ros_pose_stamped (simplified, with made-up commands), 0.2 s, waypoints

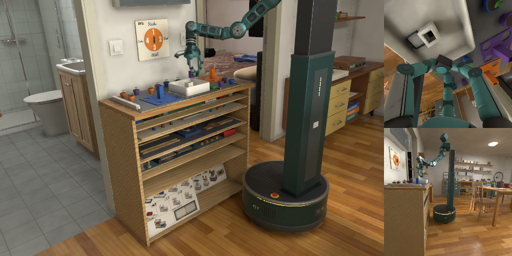R 414 366 947, 7 -25 -97, 58 -78 24, 27, tips 0 -36 154, 13 8 155, -13 8 155. Base. Camera -1066 1474 1307, 76 -54 -37, -60 -80 -4
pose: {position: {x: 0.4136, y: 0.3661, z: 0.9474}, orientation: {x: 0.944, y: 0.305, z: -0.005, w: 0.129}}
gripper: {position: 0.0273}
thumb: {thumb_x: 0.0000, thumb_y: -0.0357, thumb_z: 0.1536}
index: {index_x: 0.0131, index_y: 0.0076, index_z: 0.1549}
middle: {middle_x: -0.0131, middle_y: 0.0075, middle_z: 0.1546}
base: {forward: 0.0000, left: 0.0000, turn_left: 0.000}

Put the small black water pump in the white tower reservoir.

pose: {position: {x: 0.3874, y: 0.3837, z: 0.9466}, orientation: {x: 0.977, y: 0.183, z: -0.049, w: 0.094}}
gripper: {position: 0.0123}
thumb: {thumb_x: 0.0000, thumb_y: -0.0172, thumb_z: 0.1479}
index: {index_x: 0.0058, index_y: 0.0034, index_z: 0.1517}
middle: {middle_x: -0.0061, middle_y: 0.0036, middle_z: 0.1514}
